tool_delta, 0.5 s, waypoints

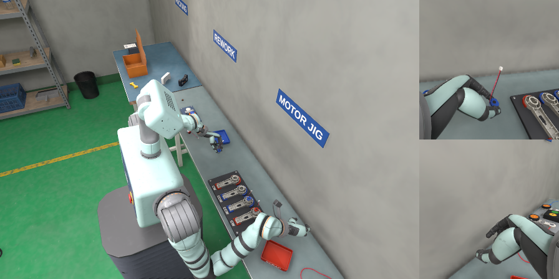R 351 920 479, 45 62 64, 82 0 -58, 18, tips 13 18 104, 13 61 105, 6 37 62. L 47 972 915, 28 72 -64, -84 -14 -53, 7, tips 13 -25 105, 13 -52 106, 5 -38 53. Base. Camera 1080, 0 70 71, 100 0 0

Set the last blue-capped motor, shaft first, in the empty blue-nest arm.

R500501500500500500499t500500500i500500500m500501499 L634505638471536504493t501485495i502515495m500500500 B500500500
